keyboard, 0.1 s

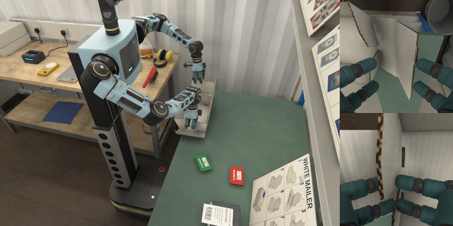R 64 961 924, -5 98 -18, 26 19 95, 0, tips 19 -10 107, 19 6 105, -19 8 105, -19 -8 105. L 138 866 1236, 10 97 -20, 29 16 94, 48, tips 19 32 116, 19 -32 116, -19 -33 116, -19 32 116. Base. Camera 1846, -4 67 74, 100 6 0

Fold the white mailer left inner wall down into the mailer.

L> d1 f8 w17 k1 j2 z9
